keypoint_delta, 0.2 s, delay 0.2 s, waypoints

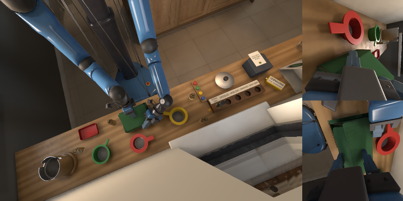R -197 802 173, 7 98 -17, 38 -18 -91, 52. L -128 860 91, -61 58 -54, -71 -70 5, 0. Base. Camera 1741, -10 95 28, 99 10 0

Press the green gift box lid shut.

R497508511509500473505490484 L500502501499498500499499500 B500500500
